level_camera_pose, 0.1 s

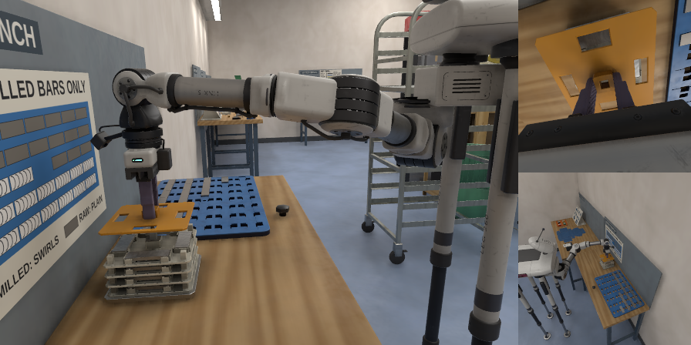R -210 232 666, 0 100 0, -8 0 100, 27. Base. Camera 377, -1 24 97, 100 3 0
R447558417500600500492500600027 B500500500

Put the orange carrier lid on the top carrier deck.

R448560416500600500492500600018
